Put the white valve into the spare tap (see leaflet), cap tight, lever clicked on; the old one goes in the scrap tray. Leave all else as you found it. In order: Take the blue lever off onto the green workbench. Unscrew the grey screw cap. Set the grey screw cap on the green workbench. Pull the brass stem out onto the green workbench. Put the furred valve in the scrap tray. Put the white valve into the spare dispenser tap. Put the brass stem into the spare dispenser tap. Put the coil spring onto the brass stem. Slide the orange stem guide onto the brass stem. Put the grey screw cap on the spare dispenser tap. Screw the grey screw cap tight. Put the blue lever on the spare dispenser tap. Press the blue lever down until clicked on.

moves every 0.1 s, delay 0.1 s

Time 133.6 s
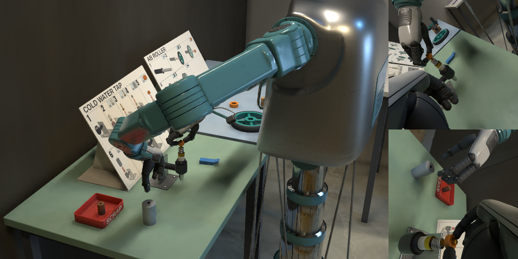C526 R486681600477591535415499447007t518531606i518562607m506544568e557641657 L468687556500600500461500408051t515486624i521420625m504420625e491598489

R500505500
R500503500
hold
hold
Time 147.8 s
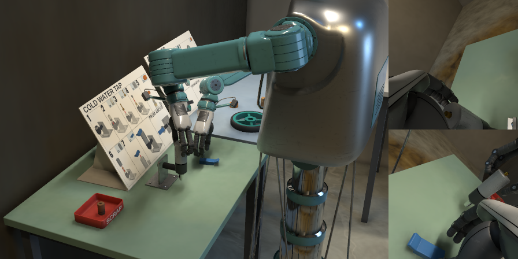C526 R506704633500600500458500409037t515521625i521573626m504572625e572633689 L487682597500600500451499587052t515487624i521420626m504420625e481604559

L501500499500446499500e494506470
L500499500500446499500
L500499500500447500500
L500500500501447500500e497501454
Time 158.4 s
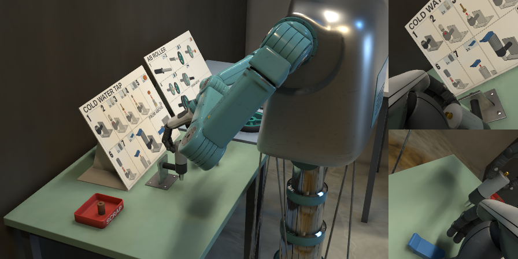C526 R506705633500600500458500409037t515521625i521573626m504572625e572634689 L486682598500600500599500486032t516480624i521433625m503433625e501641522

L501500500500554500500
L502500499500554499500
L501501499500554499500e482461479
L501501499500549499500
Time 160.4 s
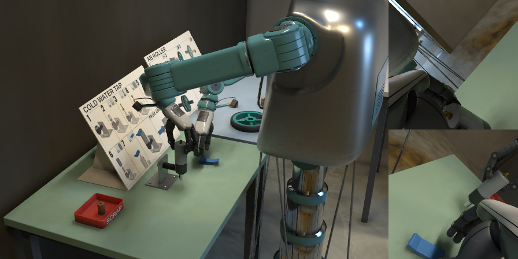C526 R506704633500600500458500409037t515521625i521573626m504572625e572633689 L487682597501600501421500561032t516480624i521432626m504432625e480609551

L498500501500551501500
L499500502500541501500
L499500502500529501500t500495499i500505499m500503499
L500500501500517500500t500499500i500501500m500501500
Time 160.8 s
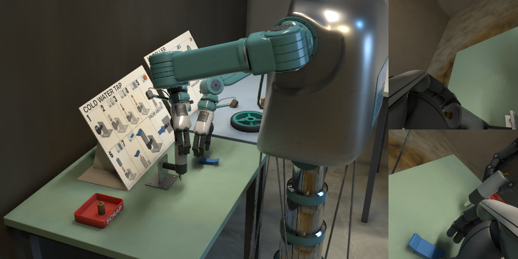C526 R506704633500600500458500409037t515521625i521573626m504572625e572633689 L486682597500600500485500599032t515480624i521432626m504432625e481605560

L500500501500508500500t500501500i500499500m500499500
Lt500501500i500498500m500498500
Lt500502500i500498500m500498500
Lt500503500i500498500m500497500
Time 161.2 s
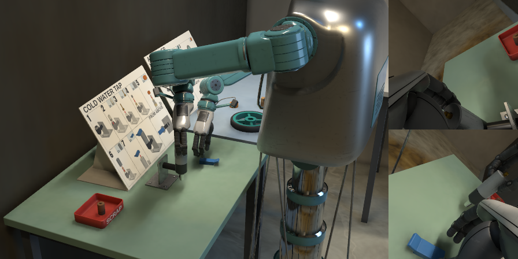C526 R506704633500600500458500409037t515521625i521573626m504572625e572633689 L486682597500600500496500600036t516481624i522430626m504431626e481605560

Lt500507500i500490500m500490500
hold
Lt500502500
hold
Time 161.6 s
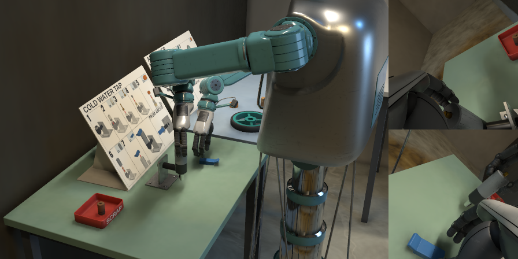C526 R506705633500600500458500409037t515521625i521573626m504572625e572633689 L486682597500600500496500600051t515487624i522421626m504421626e481605560

L500500500500491500500
L500500500500477500500
L500500500500463500500e499505493
L500500500500453500500
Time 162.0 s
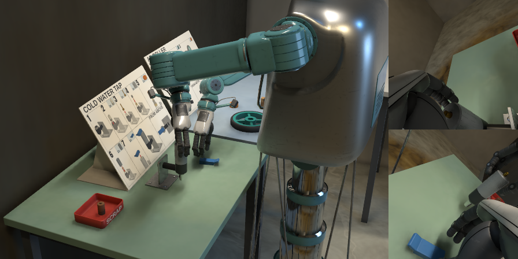C526 R506705633500600500458500409037t515521625i521573626m504572625e572633689 L487682597500600500473500596051t515486624i522420626m504420626e481606559

L500500500500447500500
L501500499500446499500e496508472
L501500500500446499500
L500500500500446500500e496504461
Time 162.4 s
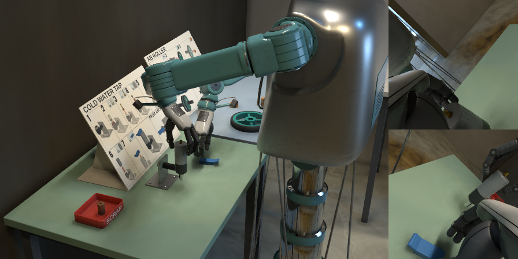C526 R506704633500600500458500409037t515521625i521573626m504572625e572633689 L487682597500600500413500550051t515486624i522420626m504420626e480609551

L500500500500446500500
L500500500501446500500
L501500500501447500500e503499450
L500500501501447500500
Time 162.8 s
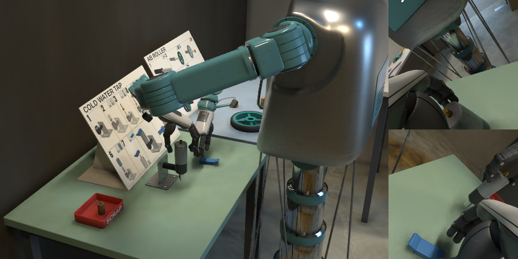C526 R506704633500600500458500409037t515521625i521573626m504572625e572633689 L487682598499600500407499463051t515486624i522420626m504420626e479611528

L500500501501448500500
L500500500501450500500e507493462
L501500500501454500500
L502500501501458500500e507497476
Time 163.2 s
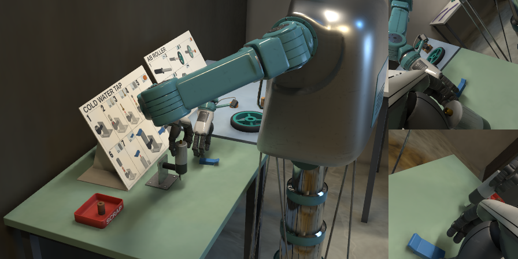C526 R506705633500600500458500409037t515521625i521573626m504572625e572634689 L486683598500600499456499410051t515486624i522420626m504420626e481608512

L502499501501461500500e513512478
L502499501501460499500e522530479
L501500501500457500500e528541484
L499501500500453500500
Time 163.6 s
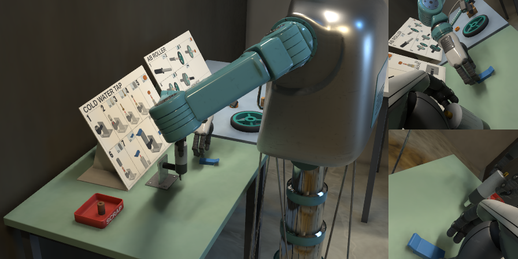C526 R506704633500600500458500409037t515521625i521573626m504572625e572633689 L487683598501600499514499401051t515486624i522420626m504420626e489618504

L498500500500448501500
L498499501500446501500
L499499501500445501500
L499500500500445501500t500496500i500505499m500505499
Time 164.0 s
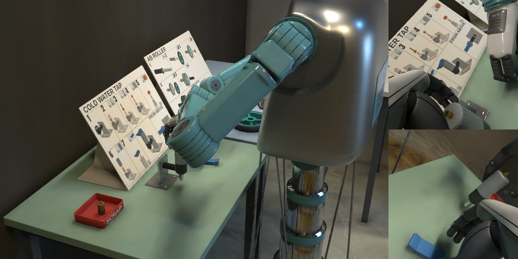C526 R506705633500600500458500409037t515521625i521573626m504572625e572634689 L486682598501600500573500432051t515486624i522420626m504420626e496630506

L500501500500445500500t500495500
L501501500499449500500t500495500i500505500m500505500
L502500500498458500500t500496500i500504500m500504500
L501500500498470500500t500501500i500504500m500504500e510511532
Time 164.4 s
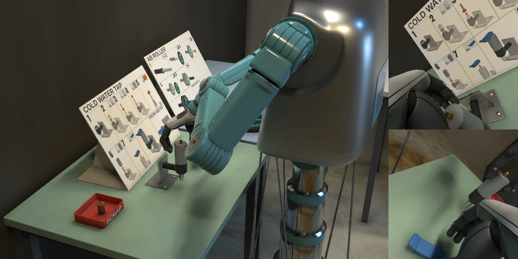C526 R506705633500600500458500409037t515521625i521573626m504572625e572633689 L486682598500600502600500501042t515482624i522425625m504425625e505645523

L501501500499485500500i500505500m500505500
Li500504500m500505500
Li500504500m500505500
L501500500499500500500i500505500m500505500
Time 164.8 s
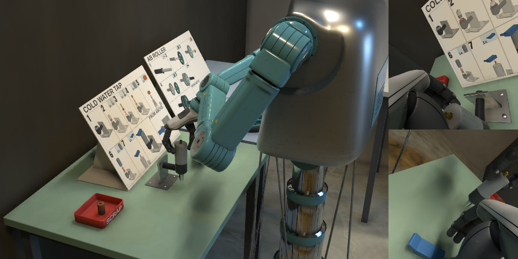C526 R506705633500600500458500409037t515521625i521573626m504572625e572633689 L486682598500600501598500521038t515484624i522430625m504431625e508648531

Lm500499500
Lt500495500i499502500m500501500
R500500500 Lt501485498i499507498m500504498
Lt502475495i499514496m500508497
R500500500500498500500 L500500500500505500500t502473493i499517494m500510496
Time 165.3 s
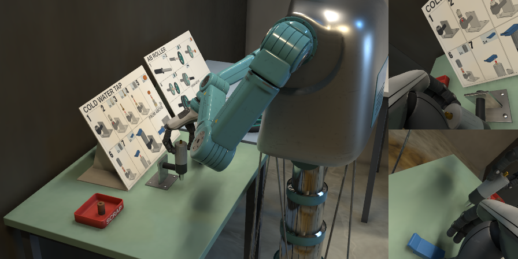C526 R506705633500600500458500409037t515521625i521573626m504572625e572633689 L486682598500600500598500522033t515480624i521432626m504432625e508648532

R501501500500493500500 L500500500500518500500t501483496i499512496m501507498
R502502500500489500500 L500500500500532500500m501507498
R502503500500487500500 L500500500500544500500e482478458
R502506500500488500500 L500500500500552500500t500480495i500513496
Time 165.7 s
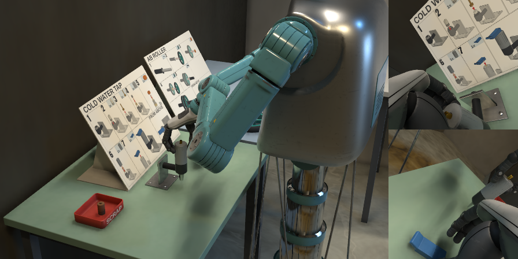C526 R506705633500600500467500406037t515521625i521573626m504572625e571633688 L486682598500600500600500497032t516479624i521432625m504433625e506645525

R501511500 L501500500500555500500t501477494i500515495m500508497
R501514500500498500500t500504500i500496500m500496500 L501500500500556499500t501474493i499517495m500509497
R500514501t500506500i500495500m500495500 L501500499500556499500e479458471
R500512500i500495500m500495500 L501500499501554499500
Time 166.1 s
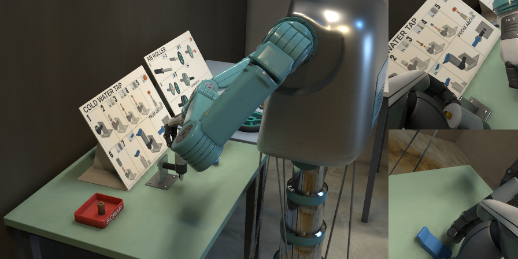C526 R507709633500600500477500403035t515521625i521572626m504572625e569635685 L487683598500600499568499427031t516479624i522433625m503433625e497632507

R500508500t500505500i500494500m500495500 L500500499501549499500
R500504500t500505500i500494500m500495500 L500500499501544499500e479468504
R500502500t500505500i500494500m500495500 L499500499500541500500
Rt500505500i500494500m500495500 L498500499500540500500
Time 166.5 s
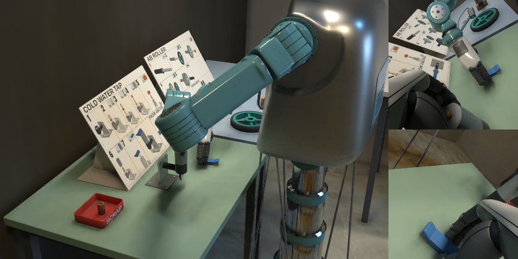C526 R507713633500600500477500403022t515528625i521565626m504565625e568636683 L487683598500600500501500400031t516479624i521433625m503433625e488617505

Rt500501500i500498500m500499500 L498500499500541500500
Rt500506498i500496498m500499499 L498500499500546500500
Rt501511496i500494497m500498498 L498500499500552500500t500475493
Rt501513496i500493497m500497498 L498500500500555500500
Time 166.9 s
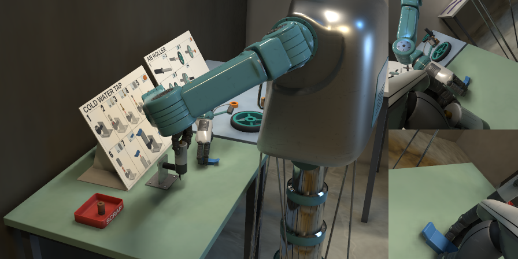C526 R507713633500600500477500403018t515529625i521562625m504563625e569636683 L487683598499600500435500424031t516478624i521432625m503433625e482614517

L498500500500556500500
Ri499492498m500496499 L498500500499556500500
L498500500499556500500e496495553
L498500501499556501500e497489551
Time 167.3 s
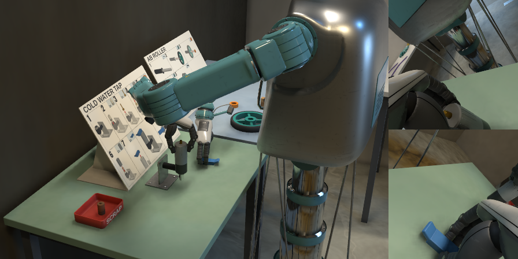C526 R507713633500600500477500403017t515530624i521563625m504563625e568636683 L487683597500600501400500495031t516478624i521432625m503433625e480614538

L498500501500556501500t499475493
L498500501500556501500e502489540
L499500501499556501500
L499500502499556501500
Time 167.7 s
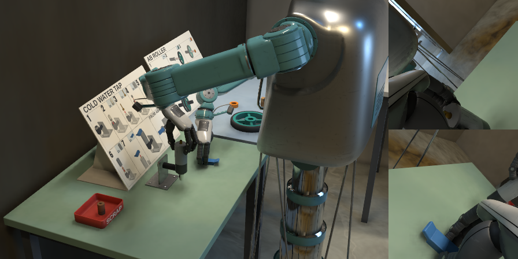C526 R507713633500600500477500403017t515530624i521562625m504563625e568636683 L487683597500600501428499569031t516478624i521432625m503433625e481610554

L499500502499556501500e502485523
L498500501500548501500t496476493i500519494e499481517
L498500501500537500500t493476493m502508497
L499500501500523500500
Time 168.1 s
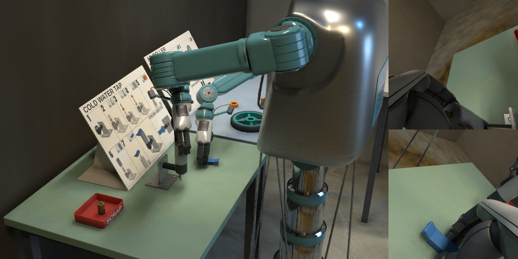C526 R507713633500600500477500403017t515530624i521562625m504563625e568636683 L486683597500600501492499600029t522477624i520432625m503434625e481604560

Lt488477492i500517494m502509496
hold
hold
Lt492486497i500510497m501506498
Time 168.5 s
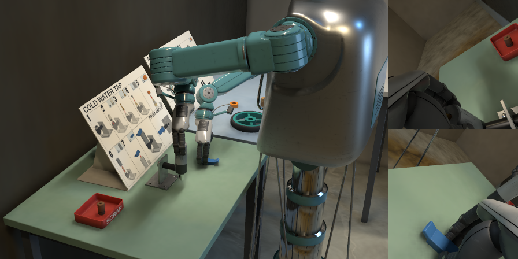C526 R507713633500600500477500403017t515530624i521562625m504563625e568636683 L486683597500600500505500600028t523477624i521434625m503433625e481604561

L502500502500502500500t498498500i500502500m500501500
Lt500501500i500499500m500499500
L501499502t499502500i499499500m500499500
L501497501t499502500i499499500m500498500
L501495501500500500500t499502500i500499500m500498500
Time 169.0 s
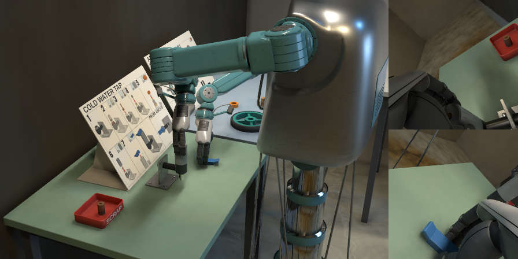C526 R507713633500600500477500403017t515530624i521562625m504563625e569636683 L486683597500600500506500600032t524478624i522431625m503431625e481604561

L500490501500496500500t497507501i500492500m500491500
L500486501500491500500t495508501i500489500m501490500
R500496500 L500483500499487500500t494505500i500490499e497487500
R499490500 L500481500499485500500t495502500i500496500e497481501
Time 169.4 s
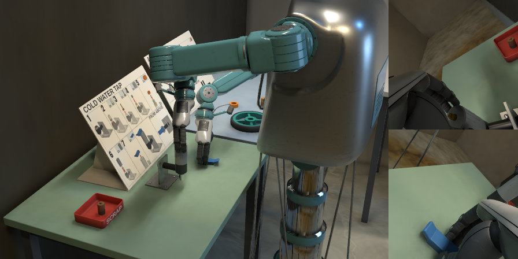C526 R507713633500600500477500403017t515530624i521562625m504563625e569636684 L486678598500600500497500600049t520485625i521422626m504422625e480600560

R498481497500501500500 L500480500500485500500e496484497
R497473493500503500500 L498480499500485500500t498500500i500501500e496489493
R494466486500504500500 L493479493500485500500
R491460481500504500500 L485479486500484500500
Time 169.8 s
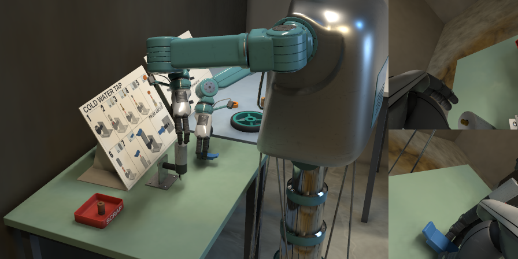C526 R506704631500600500474500403017t515530624i521562625m504563625e568632687 L486669597500600500475500597051t516486624i521420625m504420625e478594557

R489457475500504500500 L475484477500484500500
R486456471500504500500 L467491469500485500500
R485456469500504499500e476483492 L463497465500485500500
R484457467500504499500 L463501465500485500500
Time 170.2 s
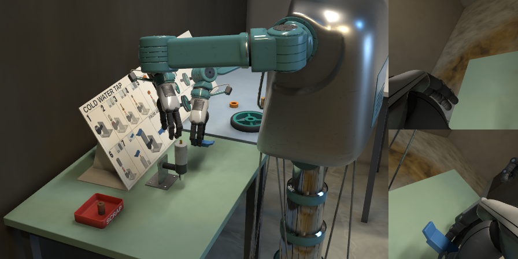C526 R500685620500600500469500405017t515530624i521562625m504563625e560626686 L474663587500600500453499589051t515486624i521420625m504420625e475592544

R484459465500504500500 L468503470499485500500e499499479
R483462464499504500500 L474504475499485500500e499500487
R483471465499504500500 L480504482500487500500
R484482467500504500500 L486503487500487500500
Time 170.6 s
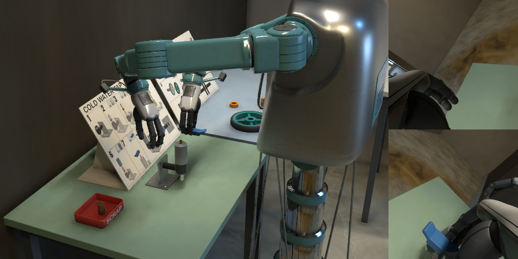C526 R494670608500600500464500407017t515530624i521562625m504563625e551621680 L462664576500600500437500577051t515486624i521420625m504420625e474592538

R489498476500504501500 L493502493500480501500
R494512487500503501500 L498501498500471501500
R498515495 L500500501500461500500
R499509499 L500499501500454500500e502502479
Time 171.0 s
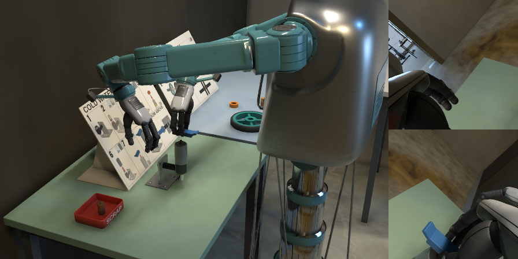C526 R489668597500600500459500409017t515530624i521562625m504563625e546621672 L458665572500600500416500555051t515486624i521420625m504420625e475594534

R500504500 L500500499500450500500
L500500499500449500500
L501500500501450500500
L500500500501452500500
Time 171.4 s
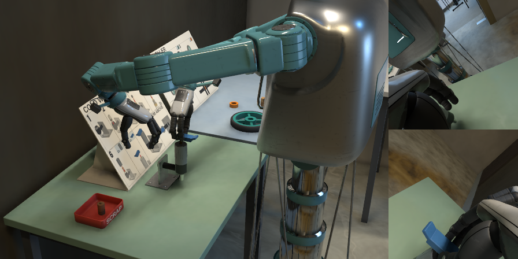C526 R488671597500600500458500409017t515530624i521562625m504563625e546622671 L458665572500600499403499477051t515486624i521420625m504420625e477596518

L500499500501459500500
L500500500501470500500
L501500500501484500500
hold
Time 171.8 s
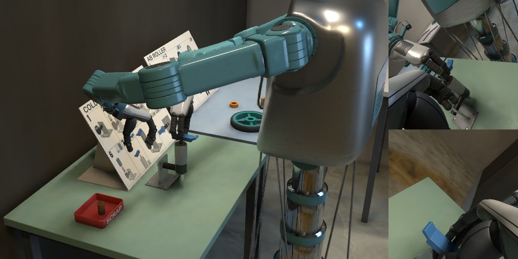C526 R489671597500600500459500409017t515530624i521562625m504563625e546622671 L458665572500600500426499433051t515486624i521420625m504420625e480596507

L500500501500499500500
hold
L500500500
hold
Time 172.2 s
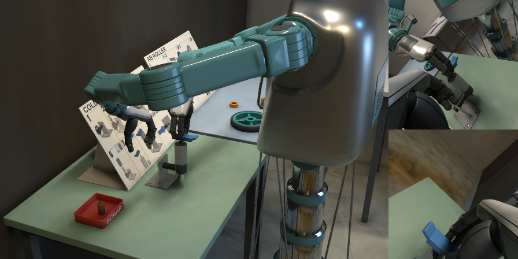C526 R489671597500600500459500409017t515530624i521562625m504563625e546622671 L458665572500600500430500429051t515486624i521420625m504420625e481596506

hold
R500501499
R500502499500499500500
R500504499
R500505500t500511497
R500505500
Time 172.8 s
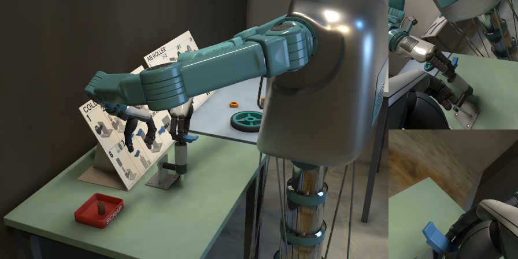C526 R488672597500600500459500409017t515530624i521562625m504563625e546622670 L458665572500600500430500429051t515486624i521420625m504420625e481596506

R500505500
R500506499
R500505500
R500503500
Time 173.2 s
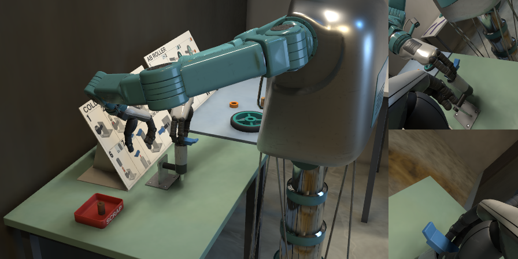C526 R488674597500600500459500409017t515530624i521562625m504563625e547623670 L458665572500600500430500429051t515486624i521420625m504420625e481596506

hold
hold
Rt501508498i500494498
R500502500t500503500i500498500m500499500
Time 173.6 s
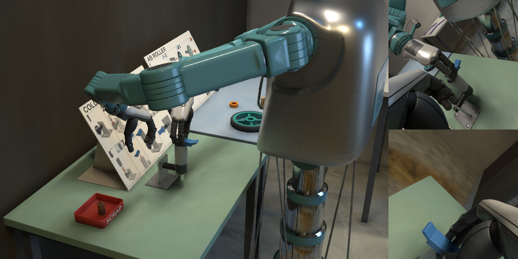C526 R488674597500600500459500409017t515530624i521562625m504563625e547623670 L458665572500600500430500429051t515486624i521420625m504420625e481596506

Rt500499500i500501500m500501500
R500501500t500499500i500502500m500502500
R500498501t500498500i500502500m500502500
R500496500t500498500i500503500m500503500
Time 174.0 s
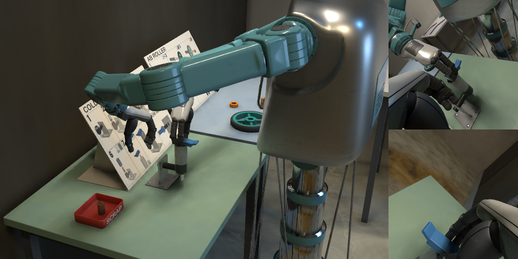C526 R489674597500600500459500409021t515528624i521564625m504564625e547623670 L458665572500600500430500429051t515486624i521420625m504420625e481596506

R500493500t500495500i500506500m500506500
R500492500500501500500
R500492500
R500493500500501499500
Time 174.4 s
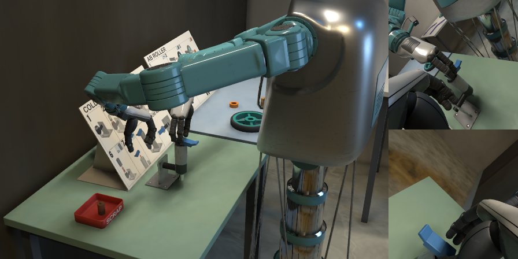C526 R489672597500600500459500409030t514524624i521570625m504570625e546622671 L458665572500600500430500429051t515486624i521420625m504420625e481596506

R500495503
R501496506
R503498512
R505500516
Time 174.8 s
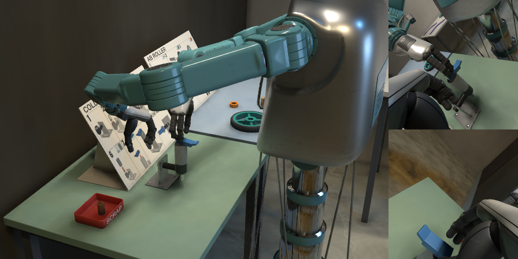C526 R489670598500600500458500409032t514523624i521570625m504570625e546621672 L458665572500600500430500429051t515486624i521420625m504420625e481596506

R504503512
R501506505
R500507500
R500507499
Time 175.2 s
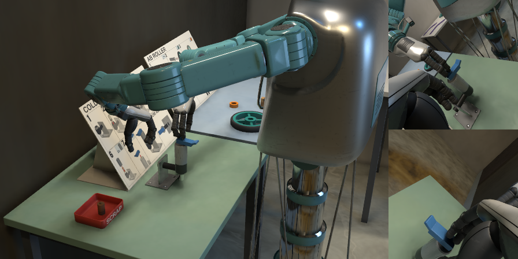C526 R490671602500600500458500409031t514523624i521570625m504570625e549622675 L458665572500600500430500429051t515486624i521420625m504420625e481596506

R501508501
R503509503
R504511504
R504512504i501502501m500502502
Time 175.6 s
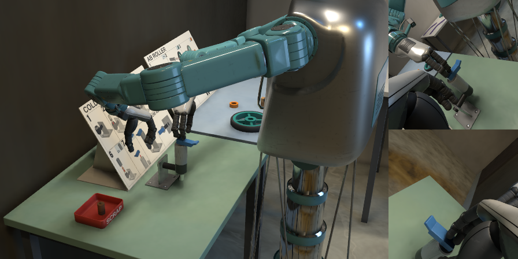C526 R490672602499600499458498409030t514523624i521569625m504569624e550623676 L458665572500600500430500429051t515486624i521420625m504420625e481596506

R504512504
Ri501502501m500502502
R503512503502500498500
hold
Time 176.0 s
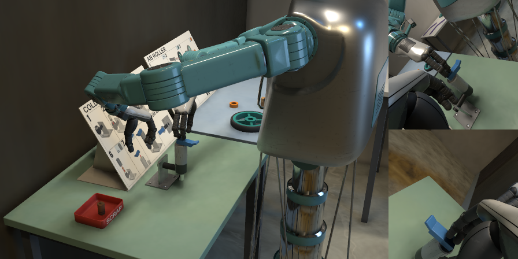C526 R491672603498600498458497409031t514523624i521570625m504570625e550623676 L458665572500600500430500429051t515486624i521420625m504420625e481596506

Ri501502500m501502502
R501508500
R499503499
R499499498e494494497
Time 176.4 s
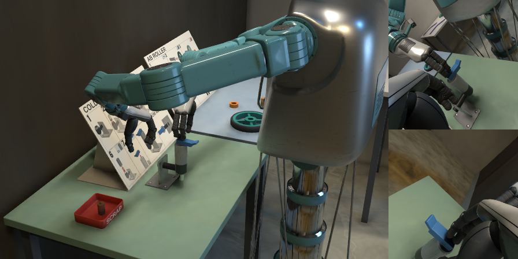C526 R490671603499600499458498409032t514523624i521570625m505570625e550623676 L458665572500600500430500429051t515486624i521420625m504420625e481596506

R499496498t501499500i500503501m500504502 Le499496501
R497495491i500501500
R495496484m499502500
R496500485500502500500t500499500m499499499
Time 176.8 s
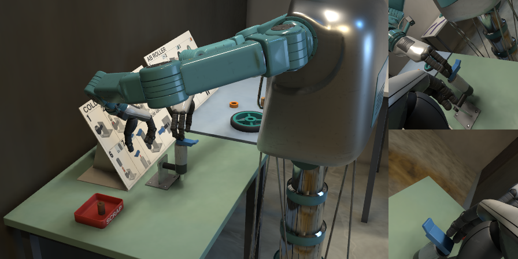C526 R489670599500600500458500409035t515522624i522572625m504574627e547621673 L458665572500600500430500429051t515486624i521420625m504420625e481595506

R497503492500504500500t500503500i500497500m500493498
R499508497500503500500t500505500i499495500m500492499
R500511500
R500511500t500504500i500495500m500495500
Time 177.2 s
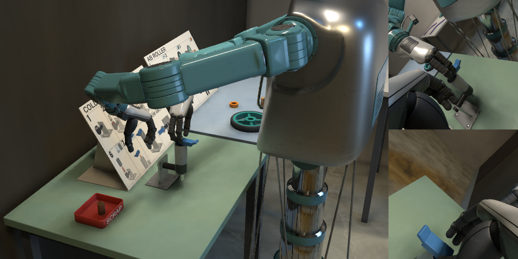C526 R488673597500600500454500411026t515526624i521568625m504566626e547623671 L458665572500600500430500429051t515486624i521420625m504420625e481595506

R500508500t500504500i500495500m500495500
Rt500504500i500495500m500494500
Rt500499500i500495500m500497500
Ri500495500m500500499
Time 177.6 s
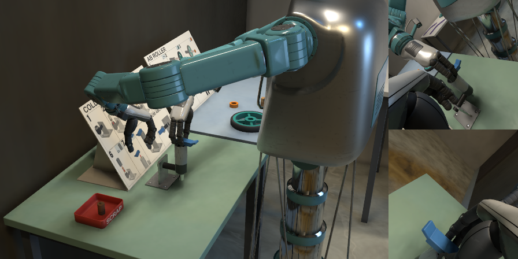C526 R488675597500600500454500411019t516528625i521563626m504562626e547624670 L458665572500600500430500429051t515486624i521420625m504420625e481595506

Rt500504499i500498499m500498499
Rt500509498i500497499m500496499
Rt501513497i500496498m500495499
R500499500i500494498m500495498
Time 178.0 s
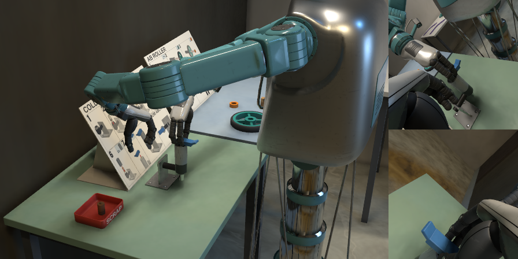C526 R488675597500600500454500411018t515529624i521562625m504562626e547624670 L458665572500600500430500429051t515486624i521420625m504420625e481595506

R500498500
R500497500
R500496500
hold
